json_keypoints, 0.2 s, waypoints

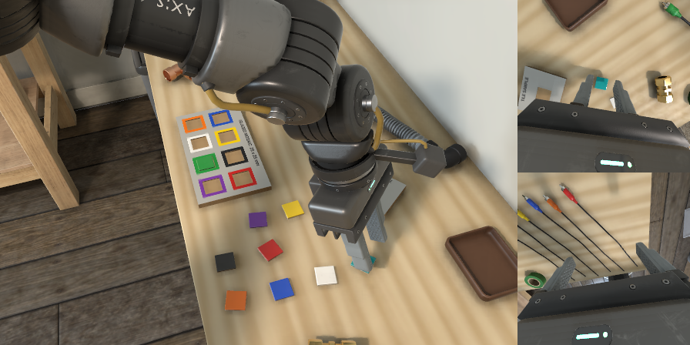R 498 23 114, 0 0 -100, 0 -100 0, 110. L 567 473 42, 23 -25 -94, -74 -67 0, 37. Camera 374 210 526, 15 65 -74, 96 -28 -5
{"right": {"points": [498.0, 23.3, 234.1, 497.9, 88.2, 114.1, 498.0, -41.8, 114.2]}, "left": {"points": [539.8, 502.5, 155.4, 546.2, 453.5, 42.4, 588.0, 491.7, 42.4]}}

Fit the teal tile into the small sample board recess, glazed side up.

{"right": {"points": [497.8, 23.5, 234.3, 497.7, 88.5, 114.3, 497.8, -41.5, 114.3]}, "left": {"points": [540.3, 503.3, 146.1, 547.4, 453.9, 33.3, 589.3, 492.1, 33.5]}}
